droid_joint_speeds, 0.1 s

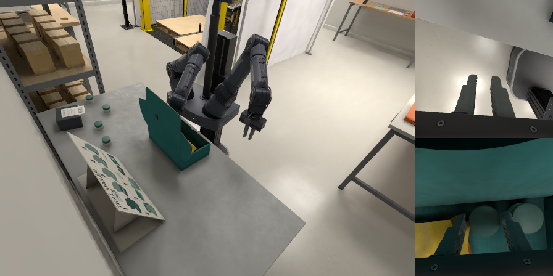R joints -74 70 -53 78 22 48 39, 498 132 54, 37 -7 -93, -18 -98 1, 47. L joints -4 -2 -42 96 -17 73 -35, 295 493 181, 0 0 -100, 1 -100 0, 18. Torso joints 425. Base. Camera 1066 757 885, -61 -39 -69, -61 78 10

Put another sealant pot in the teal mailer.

[-0.16, -0.13, -0.13, 0.02, 0.01, 0.20, -0.01, 0.57, 0.00, 0.01, 0.00, 0.01, 0.00, -0.01, 0.00, 0.84, 0.004, 0.000, 0.000, 0.00]
